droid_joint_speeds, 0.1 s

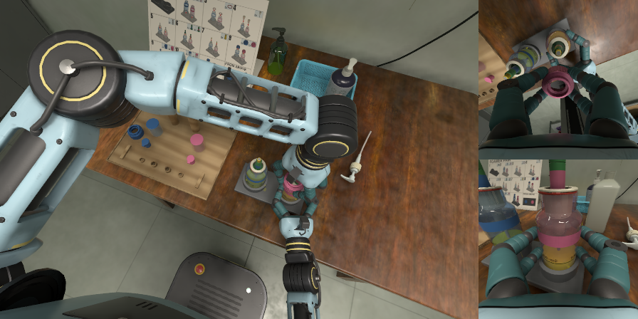R joints -30 10 -15 114 -34 3 125, 448 -115 74, 94 33 -10, 33 -94 -1, 51, tips 19 -32 130, 19 35 131, -19 35 131, -19 -33 131. L joints 108 -4 -106 80 111 -78 143, 418 -97 215, 0 0 -100, -43 -90 0, 27, tips 19 21 129, 19 -22 130, -19 -22 130, -19 22 131. Torso joints 678. Base. Camera 211 -41 711, 39 14 -91, 36 -93 1

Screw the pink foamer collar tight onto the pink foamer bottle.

[0.00, 0.00, 0.00, 0.00, 0.00, 0.00, 0.00, 0.67, 0.000, 0.000, 0.000, 0.000, 0.000, 0.000, 0.000, 0.000, 0.000, 0.000, 0.000, 0.000, 0.00, 0.00, 0.00, 0.00, 0.00, 0.00, 0.00, 0.89, 0.000, 0.000, 0.000, 0.000, 0.000, 0.000, 0.000, 0.000, 0.000, 0.000, 0.000, 0.000, 0.000, 0.000, 0.000, 0.00]
